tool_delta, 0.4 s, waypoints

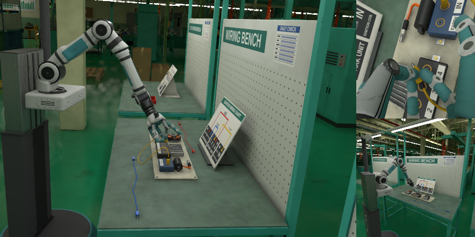R -29 602 1729, 53 74 -41, -59 67 45, 5, tips 0 -4 138, 89 -29 145, 12 6 143, -12 6 142, -89 -29 145. Base. Camera 1531, 2 27 96, 100 -6 0

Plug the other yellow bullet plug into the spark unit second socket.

R496498493497515510495t500504497i501500500m485493490r515493491l500500500
